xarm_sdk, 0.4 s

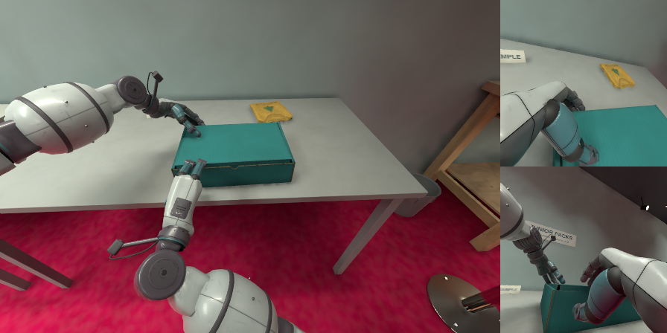R 648 128 94, 90 4 -43, 41 -44 80, 50, tips 21 23 153, 30 93 154, 6 94 154. L 914 130 94, -24 -70 -68, -95 3 30, 86, tips 23 -3 153, 30 -108 154, 6 -111 154. Base. Head -5 42. Camera 247 -7 489, 74 -7 -67, -9 -100 0
right.set_servo_cartesian([648.1, 128.0, 94.3, 118.5, -24.2, 79.9])
right.set_gripper_position(360)
right.move_thumb(21.2, 22.5, 153.1)
right.move_index(30.2, 93.3, 154.4)
right.move_middle(6.0, 93.6, 154.4)
left.set_servo_cartesian([913.9, 130.4, 94.0, 155.8, -42.0, -74.9])
left.set_gripper_position(612)
left.move_thumb(23.3, -3.3, 153.0)
left.move_index(29.6, -108.0, 154.4)
left.move_middle(6.4, -110.8, 154.1)
base.move(0.0, 0.0, 0.0)
head.move(-5.1, 42.1)

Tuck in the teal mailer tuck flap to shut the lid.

right.set_servo_cartesian([648.2, 127.8, 93.7, 118.5, -24.2, 79.9])
right.set_gripper_position(362)
right.move_thumb(21.4, 22.8, 153.1)
right.move_index(30.2, 93.2, 154.4)
right.move_middle(6.3, 93.3, 154.6)
left.set_servo_cartesian([914.8, 130.3, 85.0, 156.2, -42.0, -75.0])
left.set_gripper_position(582)
left.move_thumb(21.3, -6.6, 153.1)
left.move_index(29.6, -108.2, 154.4)
left.move_middle(6.1, -109.2, 154.1)
head.move(-5.2, 41.9)
